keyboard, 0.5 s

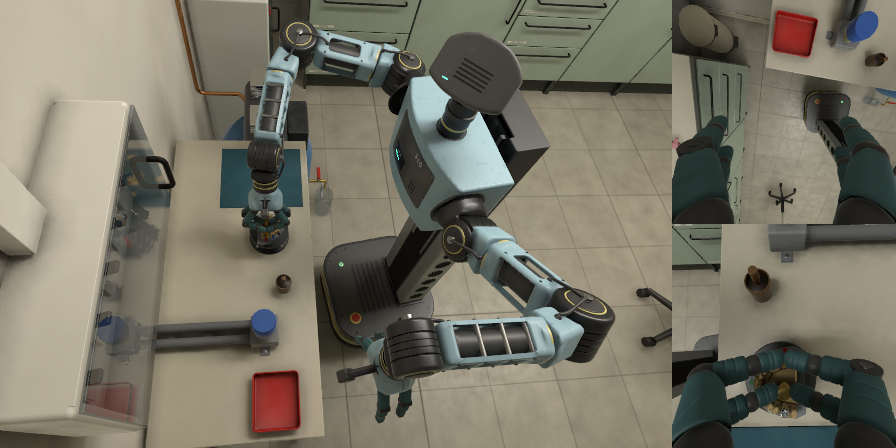R -61 1044 519, 3 91 -42, -100 0 -7, 0, tips 19 -7 108, 19 7 108, -19 13 109, -19 -12 109. L 170 794 124, 0 100 0, -24 0 97, 112, tips 19 66 131, 19 -66 131, -19 -66 131, -19 66 131. Base. Camera 1133, 10 88 46, 99 -12 0

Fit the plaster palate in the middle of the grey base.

R> f6
